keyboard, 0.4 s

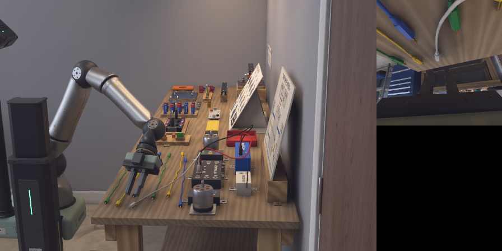R -183 618 1525, -28 71 -65, 92 -1 -40, 21. Base. Camera 670, 0 26 97, 100 2 0

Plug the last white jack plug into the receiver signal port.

> f24 w1 j1 x1
